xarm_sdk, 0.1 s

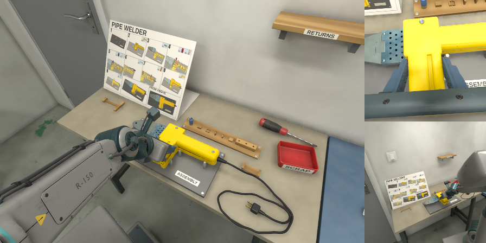R 407 99 68, 62 13 -77, 20 -98 0, 53. Camera 192 -193 567, 49 46 -74, 67 -75 -3
arm.set_servo_cartesian([407.2, 99.1, 68.4, -179.7, -39.3, 11.3])
arm.set_gripper_position(411)

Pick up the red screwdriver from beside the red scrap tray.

arm.set_servo_cartesian([407.1, 98.1, 58.4, -180.3, -39.7, 11.7])
arm.set_gripper_position(359)
